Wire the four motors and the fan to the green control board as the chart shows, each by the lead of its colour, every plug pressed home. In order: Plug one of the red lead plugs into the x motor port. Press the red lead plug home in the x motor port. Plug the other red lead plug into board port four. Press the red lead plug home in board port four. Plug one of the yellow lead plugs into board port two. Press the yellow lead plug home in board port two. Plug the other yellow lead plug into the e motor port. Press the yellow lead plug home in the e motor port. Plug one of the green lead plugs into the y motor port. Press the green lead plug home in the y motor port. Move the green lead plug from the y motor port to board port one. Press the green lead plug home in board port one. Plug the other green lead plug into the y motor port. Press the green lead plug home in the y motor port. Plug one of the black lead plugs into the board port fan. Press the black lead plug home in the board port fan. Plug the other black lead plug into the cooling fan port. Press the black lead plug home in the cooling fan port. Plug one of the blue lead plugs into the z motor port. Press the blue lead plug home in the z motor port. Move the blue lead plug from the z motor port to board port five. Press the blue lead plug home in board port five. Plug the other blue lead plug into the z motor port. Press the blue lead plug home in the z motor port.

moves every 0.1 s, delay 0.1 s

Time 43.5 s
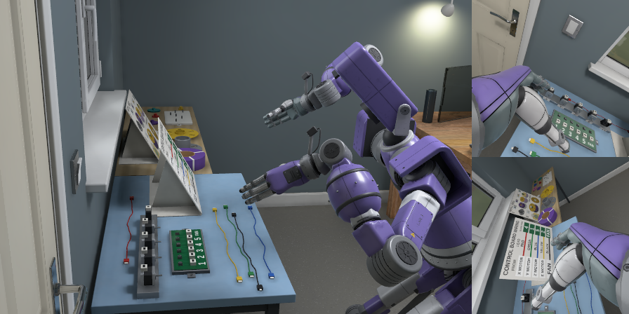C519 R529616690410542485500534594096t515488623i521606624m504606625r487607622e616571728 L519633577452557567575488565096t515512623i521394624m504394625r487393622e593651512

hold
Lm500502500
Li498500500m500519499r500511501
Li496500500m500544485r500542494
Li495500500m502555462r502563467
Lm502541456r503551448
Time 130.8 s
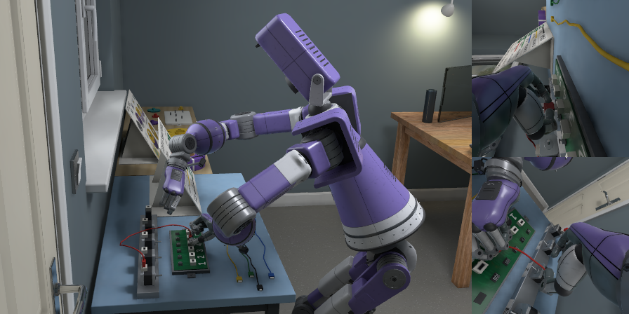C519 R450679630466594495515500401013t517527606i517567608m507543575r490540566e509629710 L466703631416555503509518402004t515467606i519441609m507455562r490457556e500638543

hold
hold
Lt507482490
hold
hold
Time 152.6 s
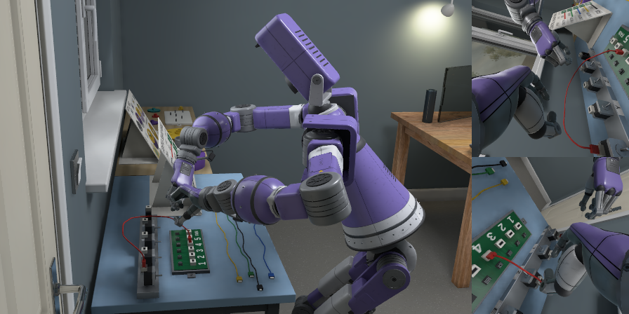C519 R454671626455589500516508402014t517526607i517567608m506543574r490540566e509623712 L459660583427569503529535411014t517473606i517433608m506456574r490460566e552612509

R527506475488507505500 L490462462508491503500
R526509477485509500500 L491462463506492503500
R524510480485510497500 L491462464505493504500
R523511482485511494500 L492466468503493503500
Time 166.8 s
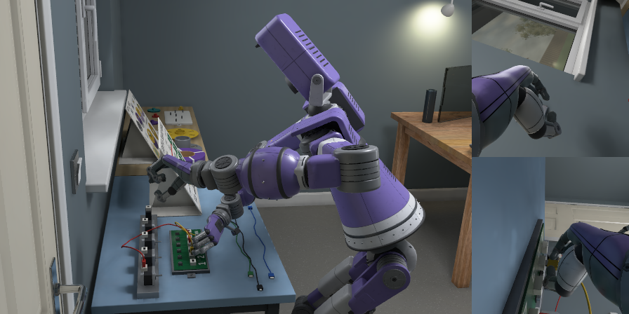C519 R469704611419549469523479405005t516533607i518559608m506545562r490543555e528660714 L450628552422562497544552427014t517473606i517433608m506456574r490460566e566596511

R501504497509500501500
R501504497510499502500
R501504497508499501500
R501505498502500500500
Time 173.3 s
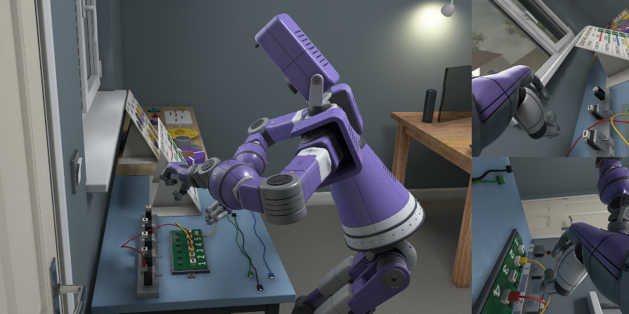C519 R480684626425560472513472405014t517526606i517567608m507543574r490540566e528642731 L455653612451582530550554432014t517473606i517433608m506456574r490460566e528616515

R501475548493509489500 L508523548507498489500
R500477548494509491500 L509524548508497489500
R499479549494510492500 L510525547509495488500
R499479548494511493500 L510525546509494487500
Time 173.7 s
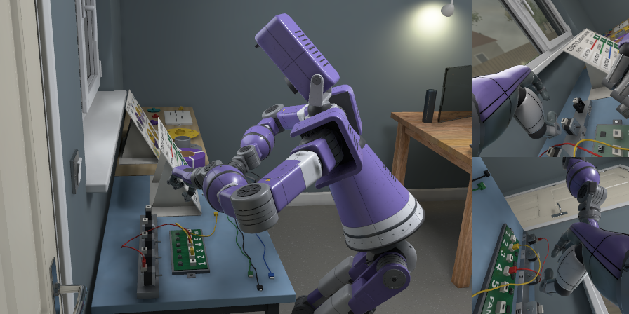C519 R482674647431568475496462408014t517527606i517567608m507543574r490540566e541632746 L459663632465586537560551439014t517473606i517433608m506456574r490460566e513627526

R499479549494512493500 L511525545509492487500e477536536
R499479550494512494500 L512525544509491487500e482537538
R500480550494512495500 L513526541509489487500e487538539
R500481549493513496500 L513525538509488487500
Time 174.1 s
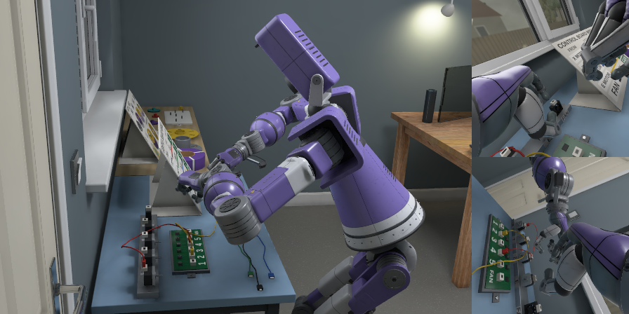C519 R482665667433572480477455414014t517527606i517567608m507543574r490540566e559623756 L465674651477586545576545453014t517473606i517433608m506456574r490460566e504642540

R501481548493513497500 L513524535508488487500
R501481550494514498500 L513524534507487487500
R502481549494514499500 L513523532506487488500e504531540
R502481549494514499500 L514524531506486488500e506529541
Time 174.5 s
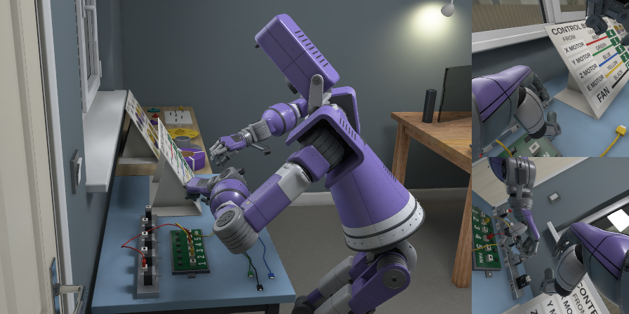C519 R483657688433573486459448425014t517527606i517567608m507543574r490540566e578617759 L471684666485585550591532473014t517473606i517433608m506456574r490460566e503657557

R503481549494514499500 L514523530505486489500e509527541
R503480549494514500500 L515524529503485489500e512526543
R505481549495514501500 L515523528502484489500e515523543
R506481549496513501500 L516524526502484489500e517520543
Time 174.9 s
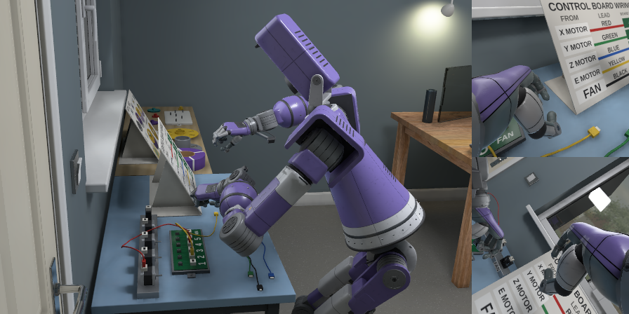C519 R485649709431572493445442440014t517527606i517567608m507543574r490540566e595612758 L478694678489584553598517494014t517473606i517433608m506456574r490460566e508669574

R507481549497513501500 L516524525501484490500e518517542
R507480548498513501500 L516524523499484491500e519514542
R507479547499513501500 L514519519499486493500e517510536
R508480548499513501500 L512514515499490495500
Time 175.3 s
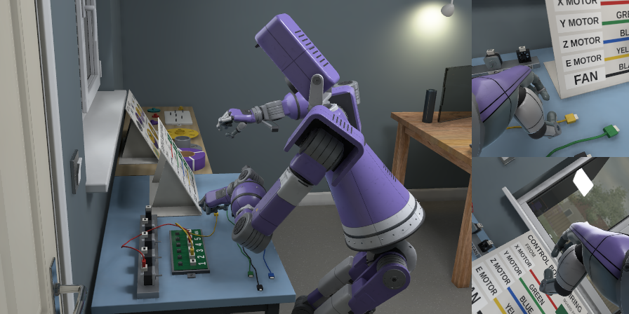C519 R489641729429571504436439453014t517527606i517567608m507543574r490540566e608607755 L485704688489586550599503517014t517473606i517433608m506456574r490460566e516676591

R509480548500513501500 L507508508499494497500
R509480547500512501500
R508483541501511501500
R507485535501509500500
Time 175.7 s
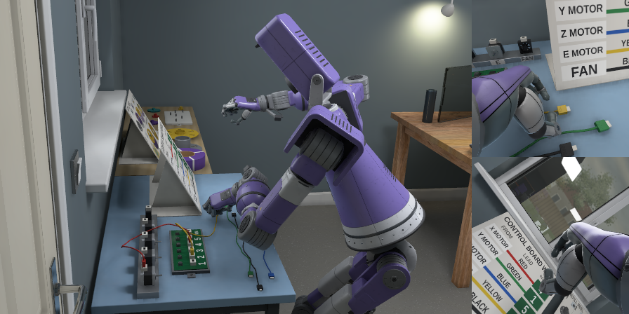C519 R493633749430570515430438465014t517527606i517567608m507543574r490540566e615601751 L487706691488587549597499525014t517473606i517433608m506456574r490460566e520678599

R506488526501507500500
R504491518501505500500
R502495509
R501499504500501500500
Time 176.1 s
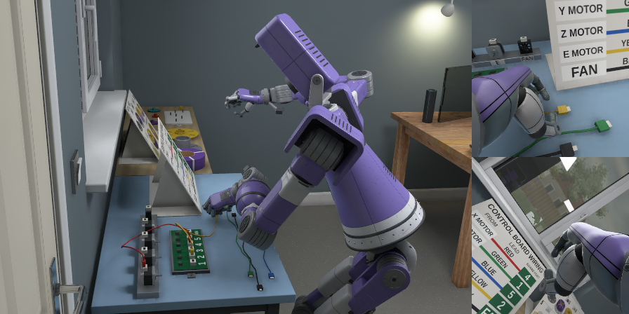C519 R496629759432570523427438471014t517527606i517567608m507543574r490540566e618596748 L487706691488587549597500524014t517473606i517433608m506456574r490460566e520678599

hold
hold
L498507508
L496514516
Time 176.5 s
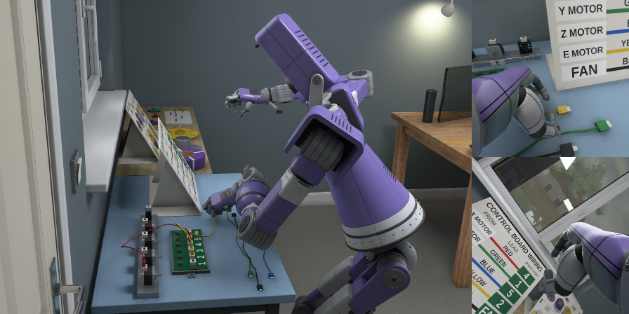C519 R496628759432570523427438471014t517527606i517567608m507543574r490540566e618596748 L487707691488587549597500524014t517473606i517433608m506456574r490460566e520678599

L497516516
R500500500 L498513510500500501500
L499509504
L500506501
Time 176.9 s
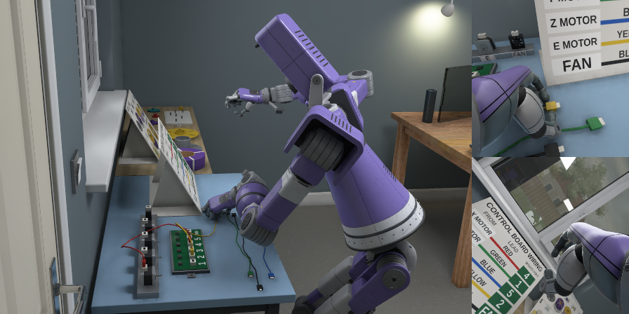C519 R496628759432570523427438471014t517527606i517567608m507543574r490540566e618596748 L486713696488587548597500524014t517473606i517433608m506456574r490460566e521678603

hold
Li500502499
L500503500t500497499i501505498m500500498r500500498
Lt500494499i501507498m500500497r500500497
Lt500493498i501507498m500500497
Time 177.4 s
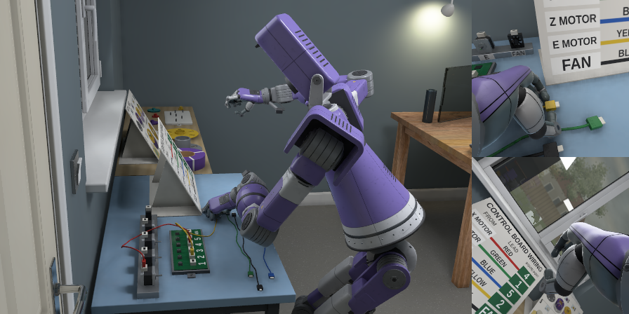C519 R496628759432570523427438471014t517527606i517567608m507543574r490540566e618596748 L486713696488586549597500524013t518473605i518435607m506456574r490460566e521678604

Lt500492498i501506498m500500497r500500497
Lt500493498i501505499m500500497r500500497
Lt500493498i501505498m500500497
Lt500492498i501506498m500500497r500500497
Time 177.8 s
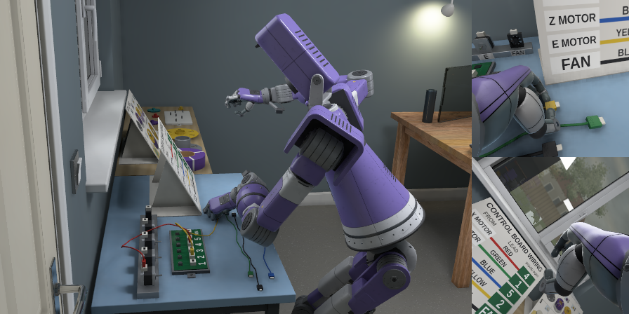C519 R496628759432570523427438471014t517527606i517567608m507543574r490540566e618596748 L486713697488586549597500524005t518468605i519440605m506456569r490460562e522678604

Li501507498m500500497
Lt500492497m500500497r500499497
Li501508497m500500497
Lt500491497r500499498
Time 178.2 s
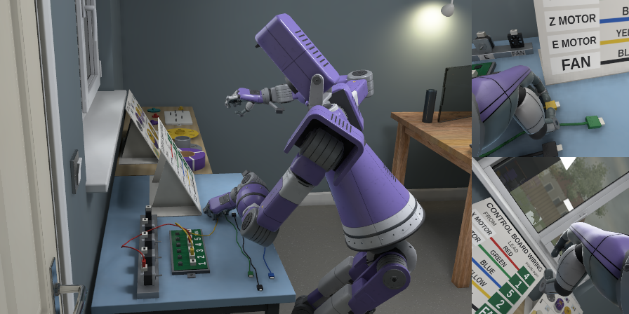C519 R496628759432570523427438471014t517527606i517567608m507543574r490540566e618596748 L486713697488586549597500524004t518467606i519440606m506456566r490460559e522678604

L499500499
L499497499m500499499r500499499
L499492499e495497499
L500488500t500494497i501507497m500499499r499499499
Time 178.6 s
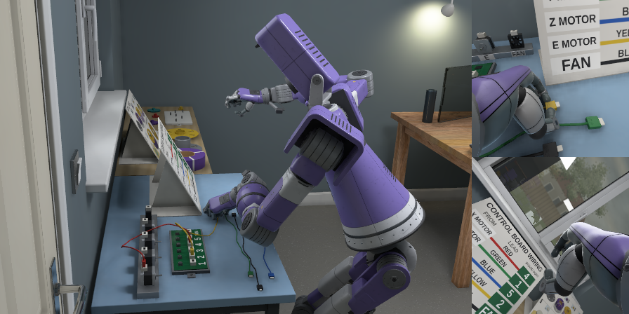C519 R496628759432570523427438471014t517527606i517567608m507543574r490540566e618596748 L486713696488586549597500524004t518467606i518440607m506456563r490458557e521678604

L500484500t501497498i501504498r499499499
L500484500
L500489500t500496498m500500501
Lr500500501
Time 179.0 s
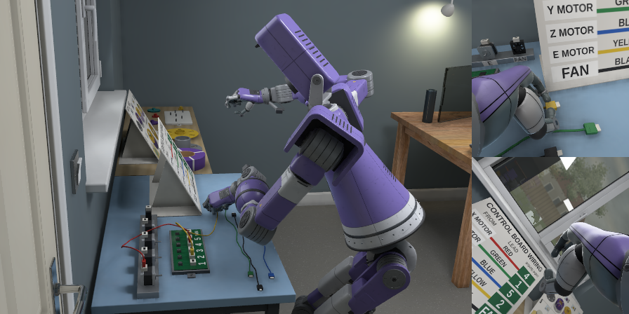C519 R496628759432570523427438471014t517527606i517567608m507543574r490540566e618596748 L486707696488586549597500524005t518467606i518440607m506455563r489457556e520677604

hold
L500500500
hold
L497495498500502502500
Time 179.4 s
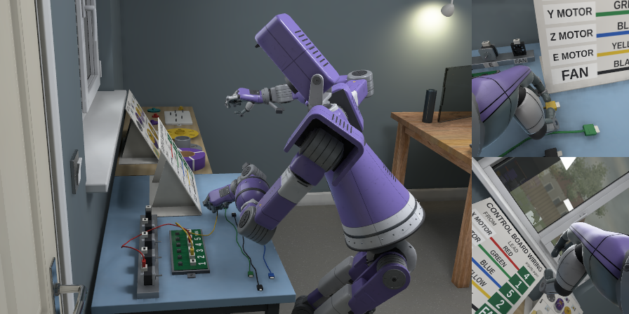C519 R496628759432570523427438471014t517527606i517567608m507543574r490540566e618596748 L486706696488586549597500524005t518467606i518440607m506455564r489457557e519676604

L492485493499507506500
L487476487498511510500e481492478
L485471484498512512500e477489474
L484469483497512513500e478487473
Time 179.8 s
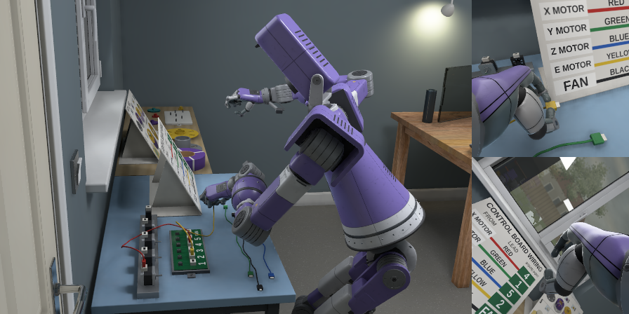C519 R496628759432570523427438471014t517527606i517567608m507543574r490540566e618596748 L482699693484586549599511514005t518467606i518440607m506455564r489457557e515675600

L484468484497512514500i500504499e480486474
L485469484496512514500e481484474
L485469483495511514500e481482474
L485468483495511515500
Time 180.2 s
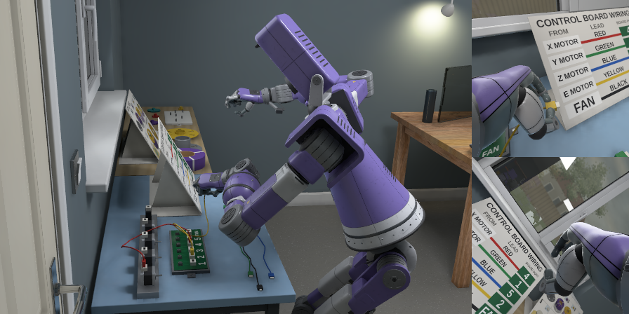C519 R496628759432570523427438471014t517527606i517567608m507543574r490540566e618596748 L475686686475584548595530496005t517467606i518440608m506455564r489457557e506669589

L485468483494510515500
L485468483494509515500
L485467483493508515500e485477477
L486468483493508515500e485475477
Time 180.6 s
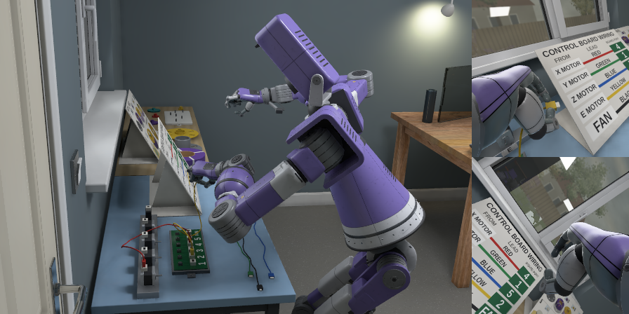C519 R496628759432570523427438471014t517527606i517567608m507543574r490540566e618596748 L468672679464581546585549480005t517467606i518440608m506455564r489457557e500661579

L486468483492508515500e487474477
L486469483492507515500e490475478
L485468483491506516500
L485470483491505516500
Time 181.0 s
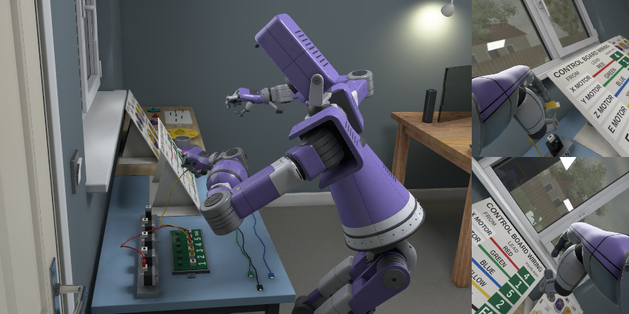C519 R496628759432570523427438471014t517527606i517567608m507543574r490540566e618596748 L461659672451576542570563466005t517467606i518440608m506455564r489457557e494651570

L485470484491505515500
L485471484490504515500t501497499
L485473484489504515500i501505498e496474482
L485476484489503514500e497474482
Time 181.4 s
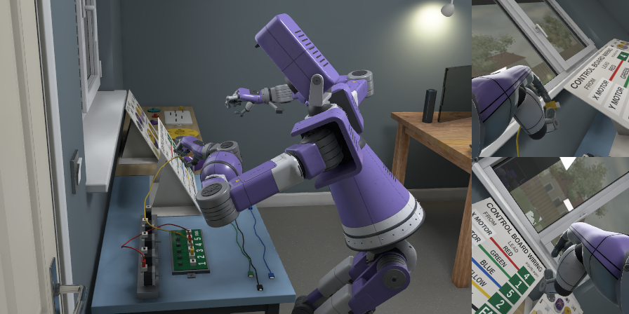C519 R496628759432570523427438471014t517527606i517567608m507543574r490540566e618596748 L455646665437569536551572453005t518467606i518440608m506455564r489457557e491641562

L484478483489502514500i501504498
L483482484487502513500
L482488484486502512500t500496498
L482496485485502510500
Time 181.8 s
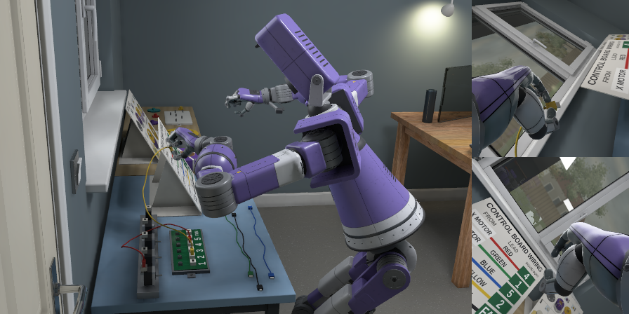C519 R496628759432570523427438471014t517527606i517567608m507543574r490540566e618596748 L447637659425560527535571439005t518467606i518440608m506455564r489457557e491632555

L482506485484503509500
L481516486483503507500e503488490
L481526487482502504500e501491494
L482535488482502502500e500495498
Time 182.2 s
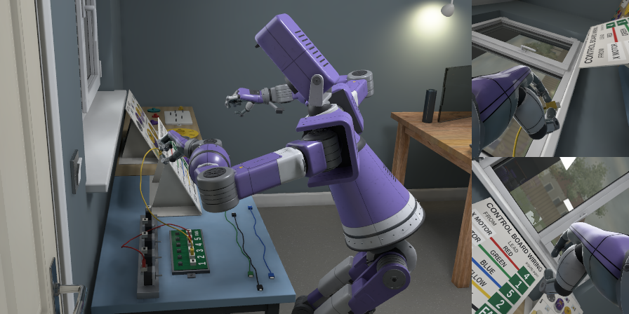C519 R496628759432570523427438471014t517527606i517567608m507543574r490540566e618596748 L439641652418555517524559423005t518467606i518440608m506455564r489457557e492626550

L483544489482503501500
L484548490483503500500
L486551491484503499500t500496499
L487551492485504498500t500495498i501505497e497505508
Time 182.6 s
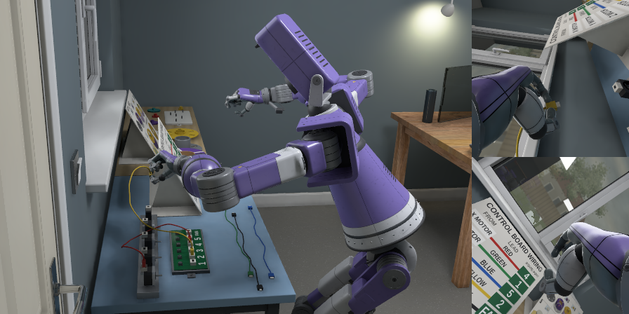C519 R496628759432570523427438471014t517527606i517567608m507543574r490540566e618596748 L432659648417556506519538409005t518467606i518440608m506455564r489457557e492626550

L489550493486504498500t500494498i501506497m500500499r500500499e496505510
L491546494488503499500t500493497i501507496e497508510
L495541496492502499500t500494498i501506497e499513509
L498532498496501500500t500495498i501505497e500514507
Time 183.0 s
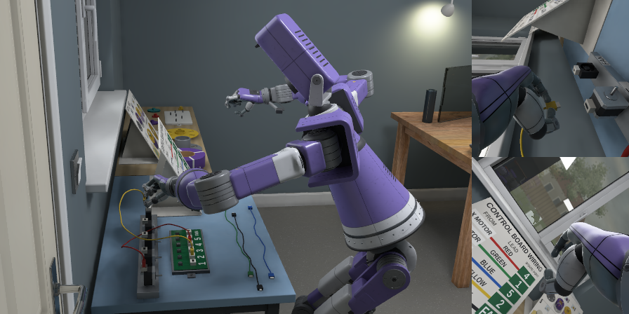C519 R496628759432570523427438471014t517527606i517567608m507543574r490540566e618596748 L427679645418557499515520403005t518467606i518440608m506455563r489457556e491629554

L500523500t500496498i501504498e501513505
L500516500e502511503
L500507500m500500501r500500501
hold
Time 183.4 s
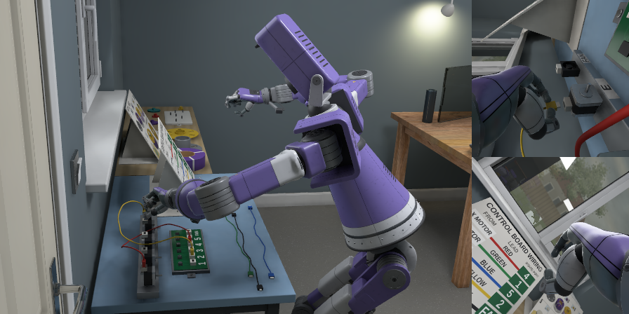C519 R496628759432570523427438471014t517527606i517567608m507543574r490540566e618596748 L427688645418557498515518403005t518467606i519440608m506455563r489457556e491635556

hold
hold
hold
hold
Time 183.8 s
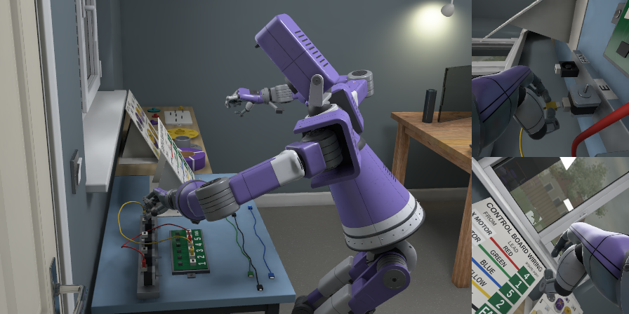C519 R496628759432570523427438471014t517527606i517567608m507543574r490540566e618596748 L427688645418557498515518403005t518467606i519440608m506455564r489457557e491635556

hold
L500501500499500501500t501494498i501506497
L501502500498499501500t501492497i501508496
L501503500498499501500t501491496
L500502500i501509495m500500499r500500499
L500503500
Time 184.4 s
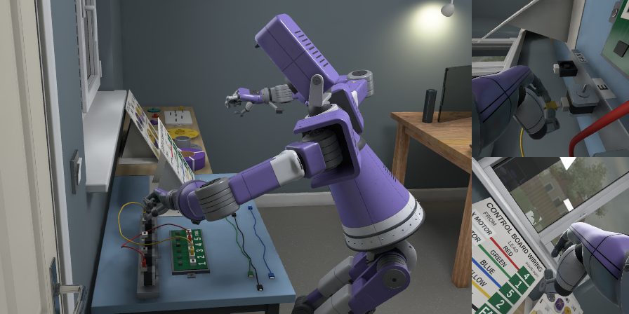C519 R496628759432570523427438471014t517527606i517567608m507543574r490540566e618596748 L427689645417556496515516403005t518467606i518440608m506455564r489457557e491635557

L500503500
hold
L500502500
Lt500489495i502511494
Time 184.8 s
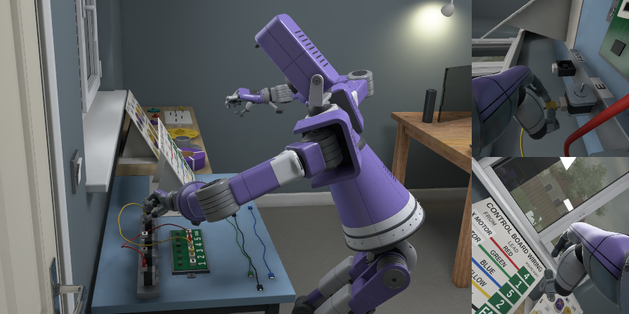C519 R496628759432570523427438471014t517527606i517567608m507543574r490540566e618596748 L427690645417556496515516403005t518467606i518440608m506455563r489457556e491636557

Lt501487494i503512493
L501502500t501485493i503514492
Lt502483491i503516490
L502501500t502482490i501518489
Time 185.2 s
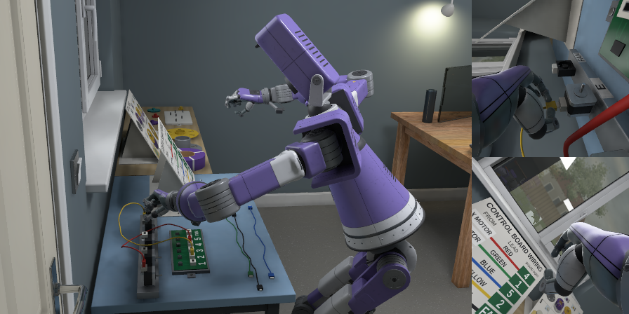C519 R496628759432570523427438471014t517527606i517567608m507543574r490540566e618596748 L427690645417556496515516403004t517466606i521440608m506455563r489457556e491636557

Lt503482489i501518488
Lt503483490i502517489
Lt503488493i502513492m500500499r500499499
Lt503492496i501510495
